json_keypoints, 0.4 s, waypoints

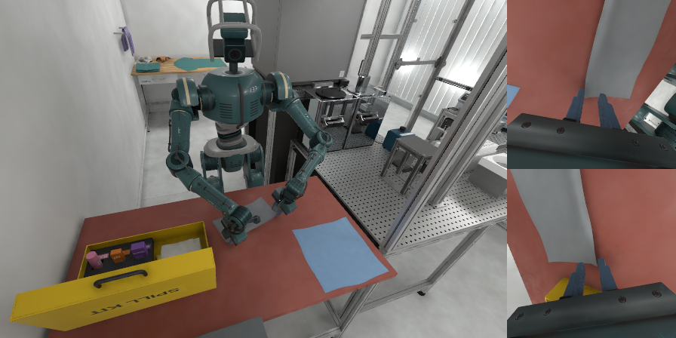R 486 -153 37, -35 -12 -93, 88 29 -37, 25. L 408 90 40, -35 -13 -93, -89 -28 37, 26. Base. Camera 1076 -289 843, -75 29 -60, 33 94 4
{"right": {"points": [528.0, -138.7, 148.5, 465.8, -159.3, 45.5, 505.2, -146.4, 28.8]}, "left": {"points": [450.0, 105.3, 151.8, 388.1, 83.6, 48.7, 428.8, 96.7, 31.8]}, "base": [0.0, 0.0, 0.000]}

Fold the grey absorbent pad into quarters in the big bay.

{"right": {"points": [520.9, -134.9, 172.6, 459.7, -151.4, 67.8, 504.8, -140.9, 51.3]}, "left": {"points": [461.3, 101.4, 175.4, 402.2, 84.8, 69.8, 444.3, 94.7, 54.6]}, "base": [0.0, -0.2, 0.000]}
